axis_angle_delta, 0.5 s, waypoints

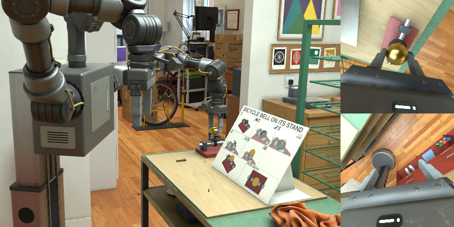R 368 -407 1253, 0 0 -100, 0 -100 0, 110. L 528 515 992, 0 0 -100, -64 77 0, 58. Base. Camera 570 -1373 1477, -13 97 -22, 99 14 2

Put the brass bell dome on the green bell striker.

right position: -0.1 0.0 0.0
left position: 0.0 0.0 -0.3; rotation: -0.01 0.01 1.00 0.5; gripper: 5.0
base: 0.0 0.0 0.0
